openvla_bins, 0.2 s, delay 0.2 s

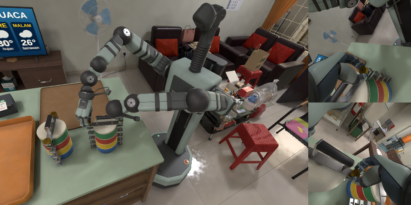R -306 91 725, -14 72 68, -12 67 -74, 18, tips 11 24 104, 20 55 105, 6 54 105, -8 34 50. L -164 85 763, -15 72 67, 8 69 -72, 18, tips 13 -25 104, 20 -56 105, 5 -55 105, -8 -34 49. Base. Camera 810, 15 -73 -67

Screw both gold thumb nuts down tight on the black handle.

128 128 128 128 130 129 12 128 125 129 128 129 128 128 129 128 128 128 128 128 128 128 128 131 131 10 127 131 129 128 127 128 128 126 129 128 128 128 128 128 128
